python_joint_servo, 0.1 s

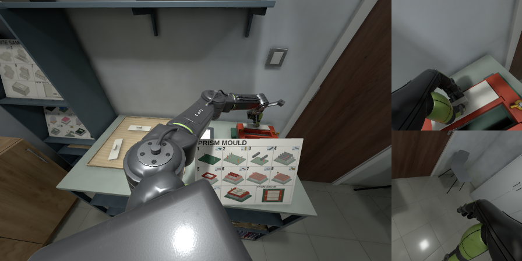R joints 129 93 -83 125 -85 97 -147, 331 -379 1210, 0 0 -100, 100 1 0, 96, tips 15 -12 123, 21 106 124, 4 106 125, -13 107 122, -28 104 102. L joints 80 45 -96 45 70 -51 72, 656 488 907, 13 -22 -97, -55 -83 11, 7, tips 15 -35 124, 24 -57 125, 6 -56 125, -10 -43 56, -22 -41 51. Torso joints 459. Base. Head 66 43. Camera 57 76 1434, 30 67 -68, 91 -41 0
right.servo_j([2.247, 1.615, -1.453, 2.188, -1.484, 1.685, -2.568])
right.gripper.move(0.096)
right.move_thumb(0.015, -0.012, 0.123)
right.move_index(0.021, 0.106, 0.124)
right.move_middle(0.004, 0.106, 0.125)
right.move_ring(-0.013, 0.107, 0.122)
right.move_little(-0.028, 0.104, 0.102)
left.servo_j([1.401, 0.788, -1.677, 0.784, 1.224, -0.890, 1.261])
left.gripper.move(0.007)
left.move_thumb(0.015, -0.035, 0.124)
left.move_index(0.024, -0.057, 0.125)
left.move_middle(0.006, -0.056, 0.125)
left.move_ring(-0.010, -0.043, 0.056)
left.move_little(-0.022, -0.041, 0.051)
torso.move(0.459)
base.move(0.000, 0.000, 0.000)
head.move(1.150, 0.752)

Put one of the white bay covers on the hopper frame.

left.servo_j([1.398, 0.779, -1.673, 0.765, 1.230, -0.887, 1.249])
left.gripper.move(0.000)
left.move_thumb(0.014, -0.049, 0.120)
left.move_index(0.023, -0.052, 0.124)
left.move_middle(0.006, -0.048, 0.120)
left.move_little(-0.021, -0.041, 0.052)
